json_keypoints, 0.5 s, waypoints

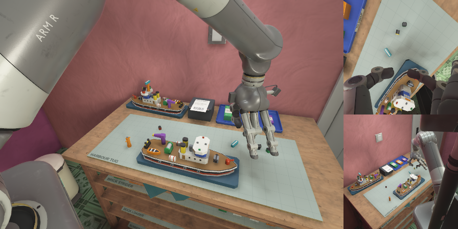R 682 -75 126, -1 0 -100, -57 -82 1, 30, tips 0 -28 158, 30 125 157, 0 25 160, -30 124 157. Base. Camera 191 -269 505, 56 64 -53, 73 -68 -5
{"arm": {"points": [682.9, -74.6, 245.9, 696.1, -54.0, 125.8, 667.6, -95.2, 126.0], "thumb": [0.0, -28.0, 158.1], "index": [30.3, 124.6, 156.8], "middle": [0.0, 25.4, 160.0], "ring": [-30.3, 124.2, 157.2]}, "base": [0.0, 0.0, 0.000]}

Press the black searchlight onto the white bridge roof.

{"arm": {"points": [767.0, -115.8, 188.1, 784.4, -97.1, 68.1, 749.1, -133.6, 68.0], "thumb": [0.0, -27.9, 158.2], "index": [30.3, 124.7, 156.7], "middle": [0.0, 25.7, 160.1], "ring": [-30.3, 124.3, 156.9]}}
